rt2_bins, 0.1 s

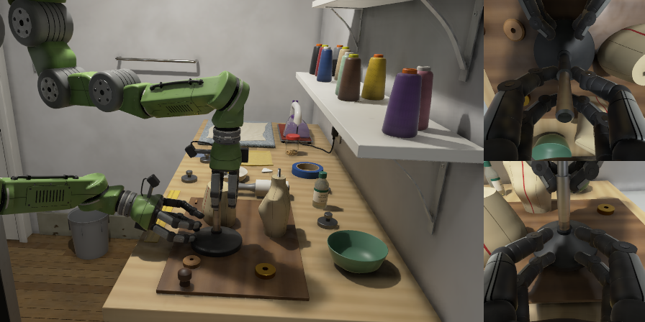R 465 -86 957, 94 -16 -29, -17 -99 0, 25, tips 18 -21 146, 18 21 147, -18 21 147, -18 -21 146. L 534 -98 1020, 0 0 -100, 19 98 0, 12, tips 19 13 146, 18 -14 146, -18 -5 142, -18 5 142. Base. Camera 460 -918 1410, 13 94 -33, 99 -12 4

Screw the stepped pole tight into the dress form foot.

0 128 128 128 128 128 128 204 128 128 128 128 128 128 128 128 128 128 128 128 126 126 128 128 128 88 255 128 129 128 128 127 128 128 128 128 128 128 128 128 128 128
